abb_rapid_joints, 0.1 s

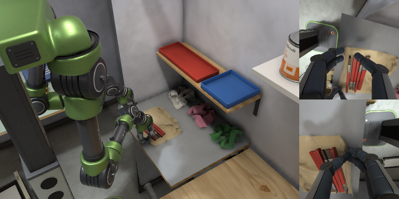R joints -46 -13 103 -31 -60 -129, 362 -4 924, 3 0 -100, -100 -6 -3, 0, tips 0 -3 145, 12 5 148, -12 1 146. L joints -8 -26 117 -13 -51 -160, 367 199 951, 3 0 -100, 99 12 3, 24, tips 0 21 145, 12 -20 147, -12 -20 146. Torso joints 816. Base. Camera -50 -884 1997, 35 68 -64, 86 -50 -7
T_ROB_R: MoveAbsJ [-46.2,-13.1,102.9,-31.5,-60.3,-128.5], vmax, fine, tool0;
T_ROB_R: g_MoveTo 0.0;
T_ROB_R: Set_thumb [0.0,-2.5,145.2];
T_ROB_R: Set_index [11.5,5.2,147.6];
T_ROB_R: Set_middle [-11.5,1.2,145.9];
T_ROB_L: MoveAbsJ [-8.4,-26.3,117.1,-13.0,-50.7,-160.2], vmax, fine, tool0;
T_ROB_L: g_MoveTo 24.0;
T_ROB_L: Set_thumb [0.0,21.3,145.1];
T_ROB_L: Set_index [11.5,-19.8,146.6];
T_ROB_L: Set_middle [-11.5,-19.8,146.4];
Set_torso [815.9];
Set_base [0.0,0.0,0.0];

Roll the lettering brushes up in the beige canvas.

T_ROB_R: g_MoveTo 0.6;
T_ROB_R: Set_thumb [0.0,18.9,132.5];
T_ROB_R: Set_index [11.5,-14.1,138.1];
T_ROB_R: Set_middle [-11.5,-13.1,138.4];
T_ROB_L: MoveAbsJ [-8.5,-26.3,114.5,-12.5,-49.1,-160.2], vmax, fine, tool0;
T_ROB_L: Set_thumb [0.0,21.4,145.0];
T_ROB_L: Set_index [11.5,-19.9,146.6];
T_ROB_L: Set_middle [-11.5,-19.9,146.4];
Set_base [0.1,-0.1,0.0];
